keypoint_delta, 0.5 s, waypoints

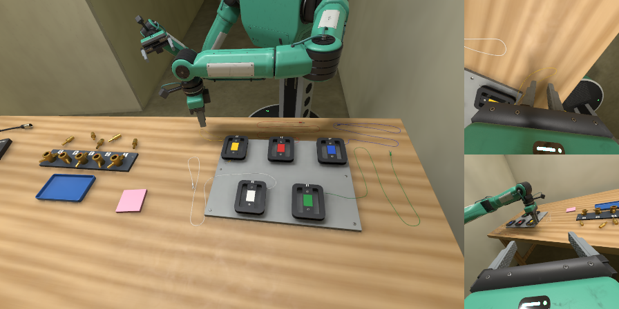R -363 401 980, 36 16 -92, -93 14 -34, 110. L -174 514 643, 0 100 0, -13 0 99, 23. Camera 586, -10 74 67, 99 13 0

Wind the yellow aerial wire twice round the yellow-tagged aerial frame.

R500500500500500500500500500 L500500500502499501499499500
